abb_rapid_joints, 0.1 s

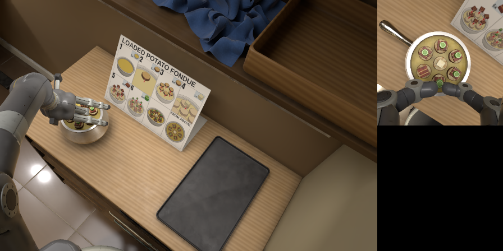R joints -70 20 -8 100 -25 51 97, 372 524 960, 29 17 -94, 75 -65 11, 5, tips 0 -16 158, 30 119 162, 0 13 160, -30 115 164. Torso joints 648. Base. Camera 285 -141 1923, 36 35 -87, 79 -61 8
MoveAbsJ [-70.3,20.2,-7.7,100.1,-24.7,50.9,96.9], vmax, fine, tool0;
g_MoveTo 5.3;
Set_thumb [0.0,-15.8,157.8];
Set_index [30.3,119.2,161.9];
Set_middle [0.0,12.8,160.4];
Set_ring [-30.3,115.3,164.0];
Set_torso [648.3];
Set_base [0.0,0.0,0.0];

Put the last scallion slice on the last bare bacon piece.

MoveAbsJ [-70.9,23.0,-6.5,97.6,-24.0,50.0,96.7], vmax, fine, tool0;
g_MoveTo 0.0;
Set_thumb [0.0,-14.2,157.0];
Set_index [30.3,119.6,161.2];
Set_middle [0.0,11.2,159.2];
Set_ring [-30.3,115.4,163.9];
Set_base [0.1,0.1,0.0];
